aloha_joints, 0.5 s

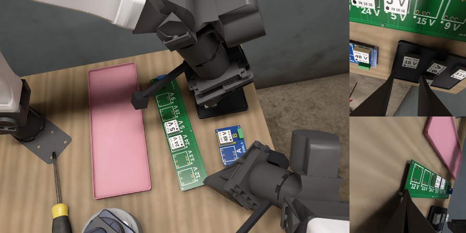R joints 29 -15 162 0 49 42, 176 -80 18, 4 78 -62, -3 63 78, 0. L joints 50 14 103 41 94 9, 307 10 58, 28 -24 -93, 65 76 0, 38. Camera 76 -133 562, 29 30 -91, 58 -81 -9
[0.874, 0.253, 1.795, 0.716, 1.633, 0.154, 0.50, 0.512, -0.269, 2.826, -0.005, 0.849, 0.727, 0.00]

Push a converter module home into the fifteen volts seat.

[0.862, 0.275, 1.807, 0.678, 1.625, 0.144, 0.50, 0.512, -0.269, 2.826, -0.004, 0.849, 0.727, 0.00]
